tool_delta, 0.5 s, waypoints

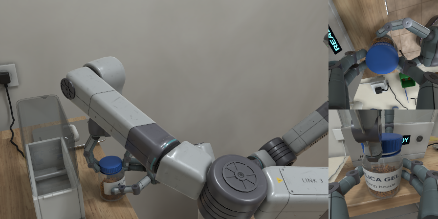R -128 569 736, -96 13 -24, -25 0 97, 64, tips 0 -43 145, 12 39 147, -12 39 146. L -133 514 732, 0 100 -1, 99 0 12, 53, tips 0 35 145, 12 -37 147, -12 -34 146. Camera 613, 0 44 90, 100 0 0

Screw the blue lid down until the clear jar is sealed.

R500500468500500500539t500481500i500522499m500522500 L499503456509505500535t500518500i500485500m500482500
